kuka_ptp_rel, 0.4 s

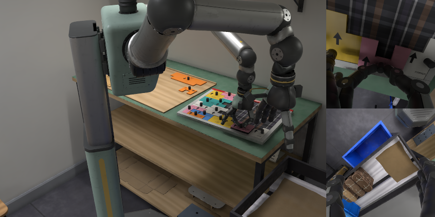R joints 3 126 -6 115 -71 31 27, 382 -501 339, 0 0 -100, 0 100 0, 126, tips 0 -75 145, 23 74 147, 0 74 147, -23 74 147. L joints 89 5 -115 82 -67 2 -52, 506 0 50, -1 3 -100, 76 -65 -3, 7, tips 0 13 144, 23 -81 144, 0 -11 146, -23 -77 145. Torso joints 804. Base. Camera -60 -1249 873, 15 86 -48, 98 -20 -5

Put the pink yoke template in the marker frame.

L: PTP_REL {A1 0.04, A2 0.33, A3 -0.03, A4 0.26, A5 0.04, A6 -0.07, A7 -0.09}
L: GRIP(0.0)
